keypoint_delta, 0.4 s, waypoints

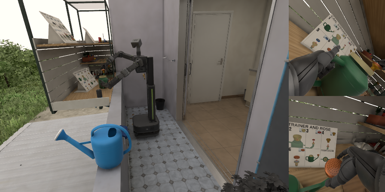R -643 356 2258, -23 87 -44, -89 0 46, 47, tips 13 -1 104, 12 80 105, 6 37 60, -9 34 52, -18 33 48. L -594 495 2000, -10 -1 100, 100 1 10, 0, tips 57 -79 67, 19 -36 49, 4 -35 44, -10 -35 44, -24 -39 53. Base. Camera 594, -2 34 94, 100 5 0

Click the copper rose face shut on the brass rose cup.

R490471500511508516513504497t500505501i500498500m500500501r500500502l500500502 L500500500500502500500503500t497498500i500498498m500497499r500499498l500500498 B500500500
